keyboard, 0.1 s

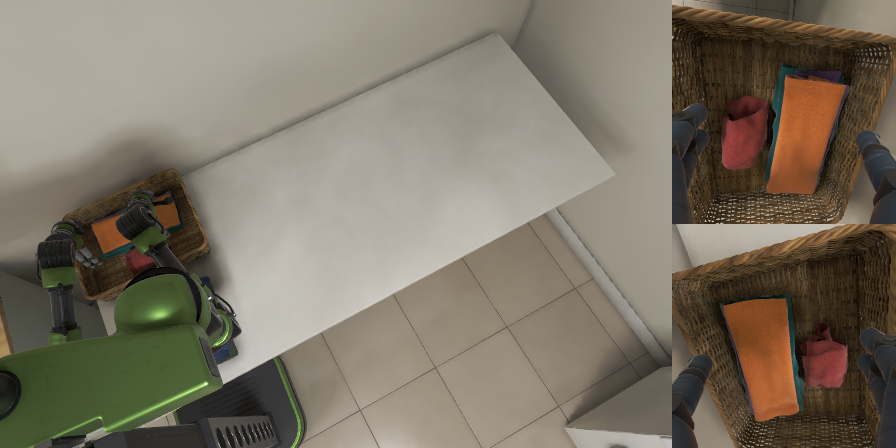R -598 1350 559, -7 98 18, 35 20 -92, 123, tips 0 -70 146, 12 69 147, -12 69 147. L -800 1351 470, -8 98 17, -44 -19 88, 124, tips 0 71 146, 12 -70 147, -12 -71 147. Base. Camera 1560, -3 93 36, 100 3 0

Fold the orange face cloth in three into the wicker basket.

R> d3 r6 s6 e1 z4 L> d2 r5 s7 q1 z2
